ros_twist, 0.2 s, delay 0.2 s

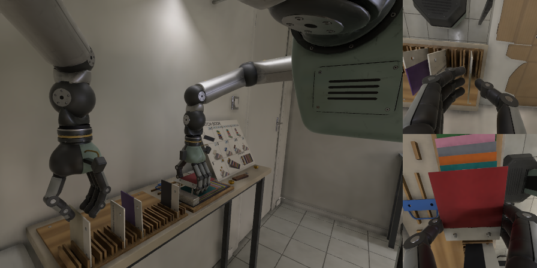R 489 -19 884, 3 0 -100, -100 -2 -3, 84, tips 0 -53 145, 23 49 146, 0 49 146, -23 49 146. L 473 348 936, 0 -1 -100, -1 100 -1, 17, tips 0 18 145, 23 -17 147, 0 -17 147, -23 -16 146. Base. Camera 28 496 1166, 63 -77 -14, -77 -64 5

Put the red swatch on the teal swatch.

right_twist: {linear: {x: 0.000, y: 0.000, z: -0.006}, angular: {x: 0.00, y: 0.00, z: 0.00}}
right_gripper: {position: 0.087}
right_thumb: {thumb_x: 0.000, thumb_y: -0.005, thumb_z: -0.002}
right_index: {index_x: 0.000, index_y: 0.010, index_z: 0.000}
right_middle: {middle_x: 0.000, middle_y: 0.009, middle_z: -0.001}
right_ring: {ring_x: 0.000, ring_y: 0.009, ring_z: 0.000}
left_twist: {linear: {x: 0.001, y: 0.000, z: -0.013}, angular: {x: 0.00, y: 0.00, z: 0.00}}
left_gripper: {position: 0.007}
left_thumb: {thumb_x: 0.000, thumb_y: -0.006, thumb_z: 0.000}
left_index: {index_x: 0.000, index_y: 0.007, index_z: 0.000}
left_middle: {middle_x: 0.000, middle_y: 0.010, middle_z: 0.000}
left_ring: {ring_x: 0.000, ring_y: 0.007, ring_z: 0.000}
cmd_vel: {linear: {x: 0.000, y: 0.000}, angular: {z: 0.00}}
